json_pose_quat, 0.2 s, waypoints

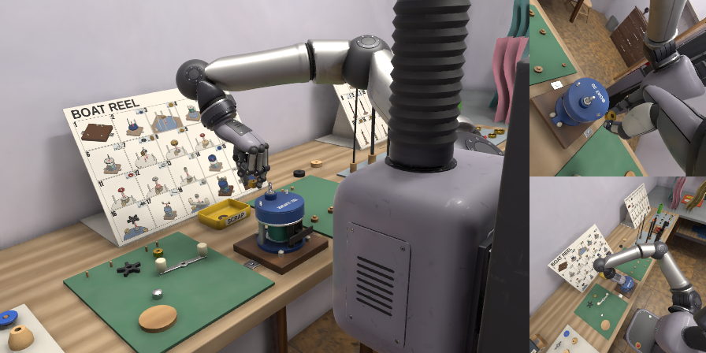R 406 -85 143, 0 1 -100, -97 -22 0, 6, tips 12 27 104, 13 52 105, 6 38 53, -8 35 47. Base. Camera -158 409 429, 69 -64 -35, -69 -72 -5
{"arm": {"position": [0.406, -0.085, 0.143], "rotation": [0.001, -0.782, 0.623, 0.003], "gripper": 0.006, "thumb": [0.012, 0.027, 0.104], "index": [0.013, 0.052, 0.105], "middle": [0.006, 0.038, 0.053], "ring": [-0.008, 0.035, 0.047]}, "base": [0.000, 0.000, 0.000]}

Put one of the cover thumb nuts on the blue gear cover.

{"arm": {"position": [0.396, -0.091, 0.128], "rotation": [0.000, -0.846, 0.533, 0.001], "gripper": 0.001, "thumb": [0.014, 0.037, 0.100], "index": [0.015, 0.040, 0.101], "ring": [-0.008, 0.035, 0.048]}}
